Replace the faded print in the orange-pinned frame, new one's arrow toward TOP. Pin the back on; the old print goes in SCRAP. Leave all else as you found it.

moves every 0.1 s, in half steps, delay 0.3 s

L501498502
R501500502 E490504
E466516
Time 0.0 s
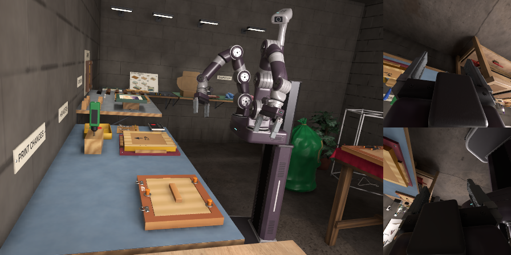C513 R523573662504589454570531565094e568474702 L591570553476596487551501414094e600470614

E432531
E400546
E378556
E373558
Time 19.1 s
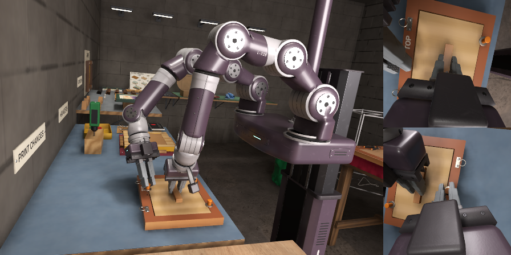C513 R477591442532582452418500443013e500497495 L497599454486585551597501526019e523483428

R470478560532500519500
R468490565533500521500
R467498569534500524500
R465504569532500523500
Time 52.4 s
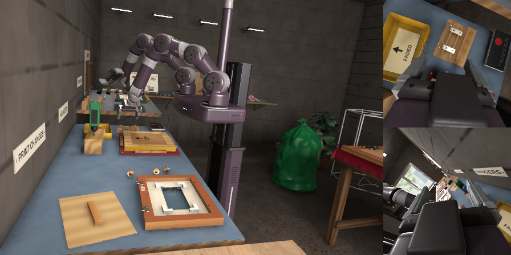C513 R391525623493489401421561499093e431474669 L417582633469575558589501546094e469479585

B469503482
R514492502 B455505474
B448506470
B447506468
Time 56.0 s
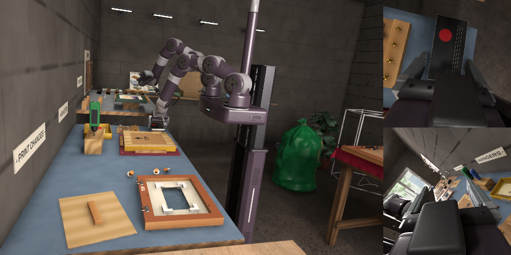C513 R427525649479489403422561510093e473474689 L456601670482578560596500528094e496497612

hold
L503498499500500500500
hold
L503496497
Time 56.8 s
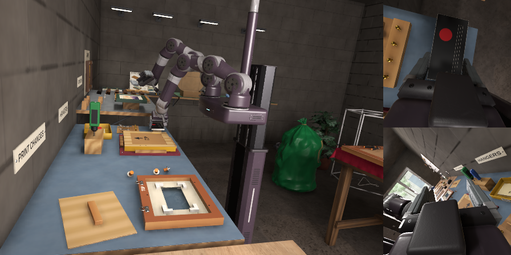C513 R427525649479489403422561510093e473474689 L456601670482578560596500529079e496498612

L512446451521484480500
L513458454524484478500
L513466460524482476500
L510468463526482477500
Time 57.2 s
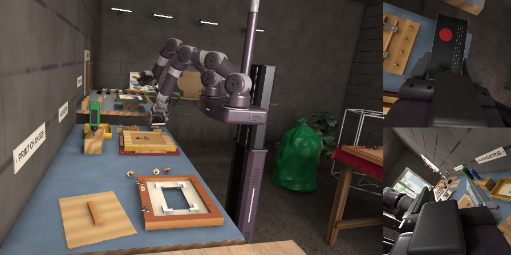C513 R427525649479489403422561510093e473474689 L456589663482574565593490536079e497488607

L507470465526482479500
L503472465527482481500
L498472466526480483500
L496472467526480483500
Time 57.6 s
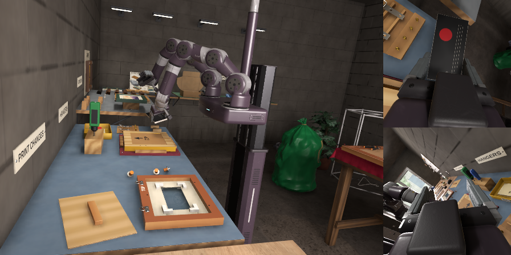C513 R427525649479489403422561510093e473474689 L458582654484564576584468544079e495483598

L493472468528482484500
L489472469530482486500
L485470468531480489500
L481470469530480491500
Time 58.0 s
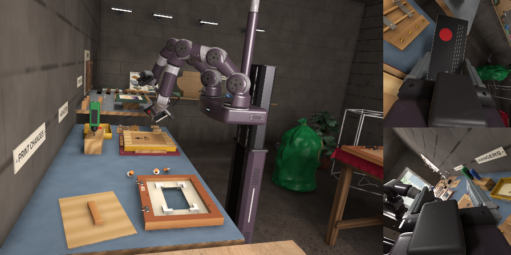C513 R427525649479489403422561510093e473474689 L457576647480550584572449547079e493482591

L477468467532482491500
L473466468533482494500
L469466471532482498500
L465464472533484502500
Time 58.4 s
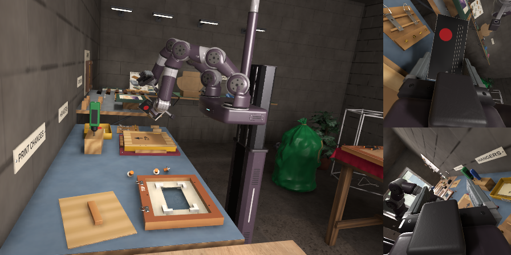C513 R427525649479489403422561510093e473474689 L453570641471533590560433543079e490485584

L459462472534486507500
L454460473535488509500
L452462478533490515500
L451464484532494519500
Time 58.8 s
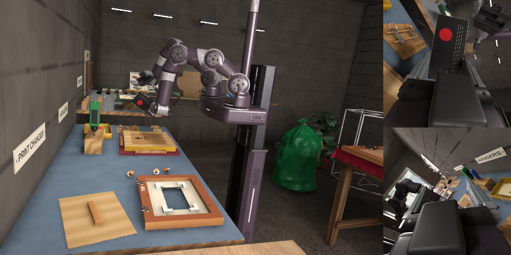C513 R427525649479489403422561510093e473474689 L446563634461511591555423533079e487489579

L451470497528498524500
L458476507521500526500
L477486507512500516500
hold
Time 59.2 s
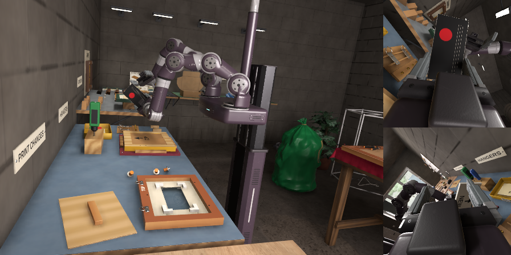C513 R427525649479489403422561510093e473474689 L435555630456484589562423517079e484498576

hold
hold
hold
B500504500
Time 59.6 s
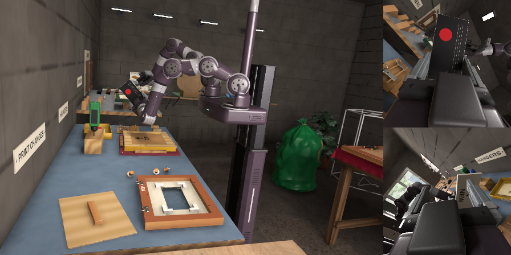C513 R427525649479489403422561510093e473474689 L430553632459474587569429511079e482506577

B500512500
B500520500
B500529500
B500537499
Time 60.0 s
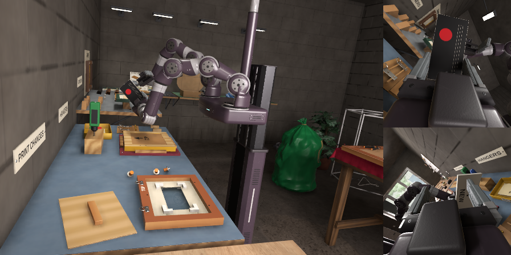C513 R427525649479489403422562510093e474474689 L430553631459474587569429512079e482505577

B500543499
B500550499
L502498501 B499556500
B499561500
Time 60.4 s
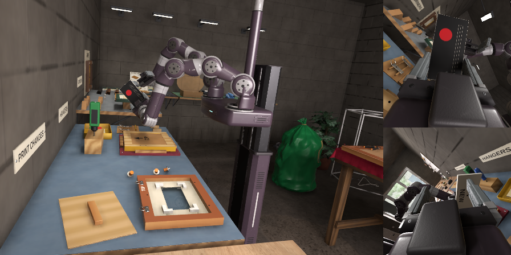C513 R431525635479489403422561510093e477474677 L434553618459474587569429511079e485505565

B500565499
B500567499
B500569499
B500571499
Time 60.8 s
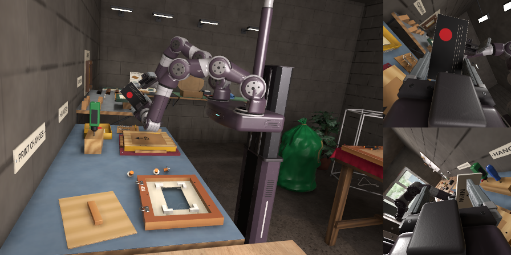C513 R437525612479489403422561510093e483474655 L440553594459474587569429511079e491505543

B500572499
B499570500
B499568500
B500565499
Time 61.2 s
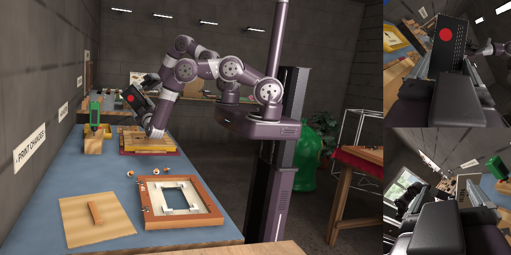C513 R445525583478489403422561511093e491474626 L448553566459474588569429511079e498505514

B500562499
B500557499
B500551500
B500545500
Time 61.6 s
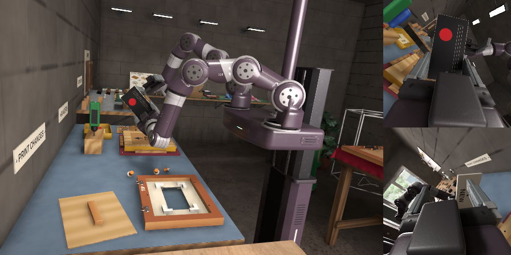C513 R453524555478489403422561511093e498474598 L456553538459474588569429511079e506505486

B500538500
B500531499
B500522500
B499514500
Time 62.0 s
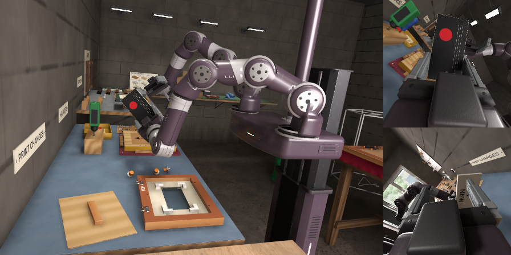C513 R458524534478489403422561511093e504474577 L461553517459474588569429511079e511505464

hold
hold
hold
hold
